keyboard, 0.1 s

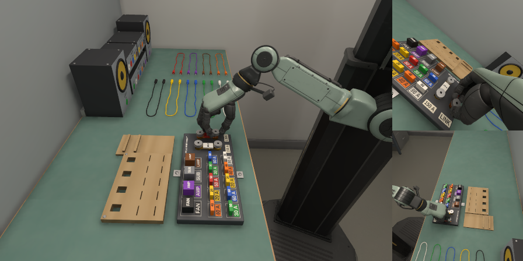R 73 471 575, 0 100 -1, -100 0 -10, 17, tips 18 37 149, 31 71 149, 8 74 149, -14 52 67. Base. Camera 525, 1 63 77, 100 -2 0

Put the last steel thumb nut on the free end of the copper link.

> e7 x15
